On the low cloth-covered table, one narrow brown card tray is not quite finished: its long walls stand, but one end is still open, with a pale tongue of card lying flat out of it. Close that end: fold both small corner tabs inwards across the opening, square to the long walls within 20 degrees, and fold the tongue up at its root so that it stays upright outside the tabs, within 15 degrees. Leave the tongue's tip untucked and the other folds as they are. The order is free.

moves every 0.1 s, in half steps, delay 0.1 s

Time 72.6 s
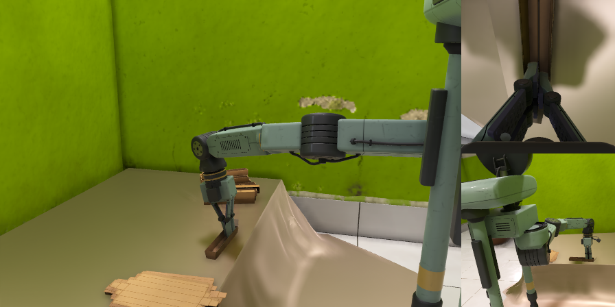C514 R502623521522597492408524533000e553545465

R500502500
hold
R500502500500500500510
R500502500500500500509
hold
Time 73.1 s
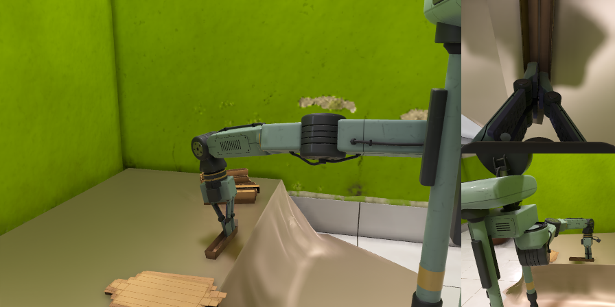C514 R502623521522597492408524533001e553545465

hold
hold
hold
R502504501499500497505
Re501496507
R502504501500502500500
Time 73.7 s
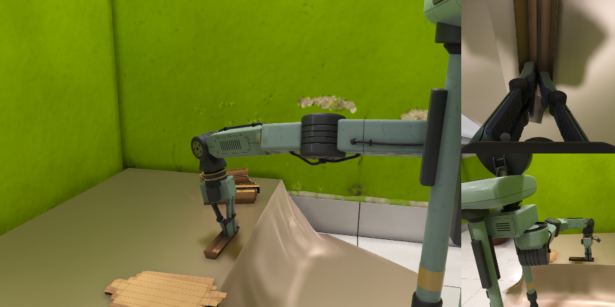C514 R502622521523597492409524532007e553545465

hold
R501504498500500500500
hold
hold
R500504500
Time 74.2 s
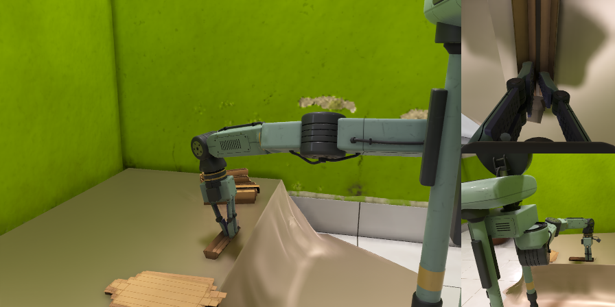C514 R502622521523597492409524533011e553545465

hold
hold
R504504497
R506504496
R505504498
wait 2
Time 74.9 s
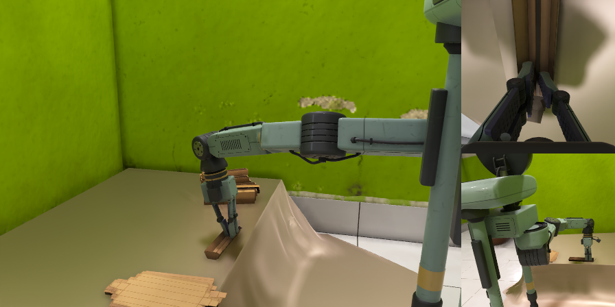C514 R503622520523597492409524533011e553544464

R500504500500500500506
hold
hold
hold
hold
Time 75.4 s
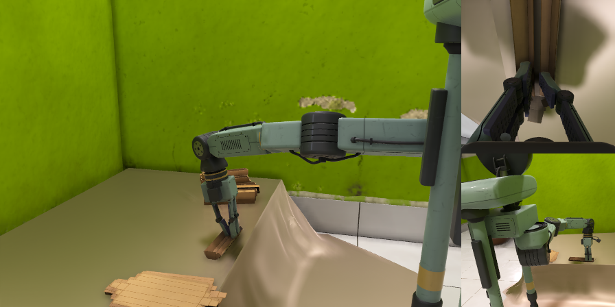C514 R503622520522597492409524533016e553544464

hold
R500502500500500500490
R500500500500500500490
R500494500500500500491
R500486500501500503494
